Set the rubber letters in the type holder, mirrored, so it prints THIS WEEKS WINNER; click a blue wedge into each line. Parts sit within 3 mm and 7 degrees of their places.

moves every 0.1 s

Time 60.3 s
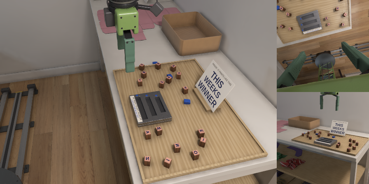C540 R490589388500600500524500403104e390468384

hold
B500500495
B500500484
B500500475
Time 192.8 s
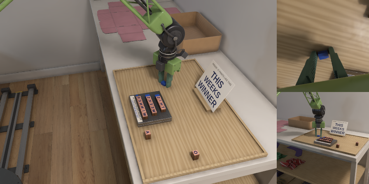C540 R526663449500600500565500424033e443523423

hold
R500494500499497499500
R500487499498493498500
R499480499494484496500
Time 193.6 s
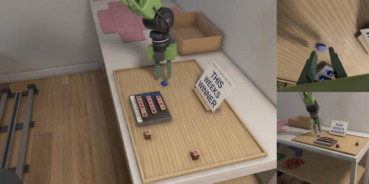C540 R525654448517596479595479478028e436515429

R500497499476458498500
R499498499473459501500
R499498500472461503500
R500501500473466504500
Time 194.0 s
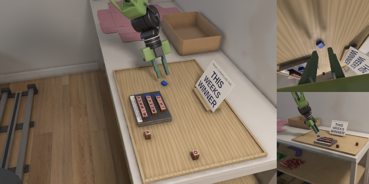C540 R525653448534585459589485543027e432515438

R499505500477472504500
R500508501484482503500
R499508500490491502500
R500505500496496501500
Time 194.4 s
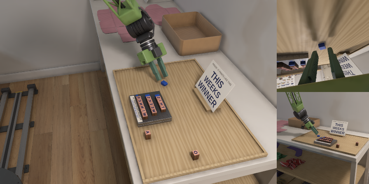C540 R525656448541577451576500565027e432519444

hold
R500499499500500500500
hold
hold
R500506500
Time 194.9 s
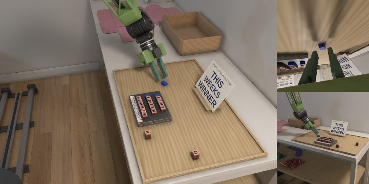C540 R525656448542577451576500565027e432519445

R500512500500499500500
R500513500
R500509500500499500482
R500506500500500500500
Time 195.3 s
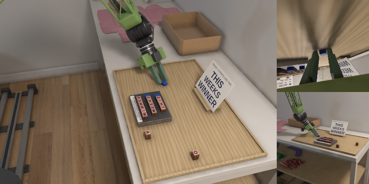C540 R525661448542577451575500566019e434522445

hold
R500500500
hold
hold
R500499500
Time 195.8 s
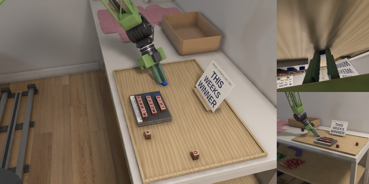C540 R525661448542577451575500566016e434522446

R499494499501502499500
R498487498502505497500
R496480496505512493500
R494478493508520489500
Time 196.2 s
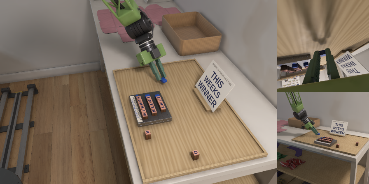C540 R524654447541576450583491555016e432519444

R491483491511527484500
R489492490512531482500
R490498489512532481500
R490498489512531480500
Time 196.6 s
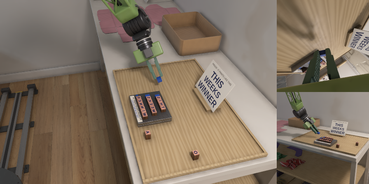C540 R520651442538575446591460510016e429515443

R490498490512531480500
R489499490511531480500
R490499489511530479500
R490498490511530478500
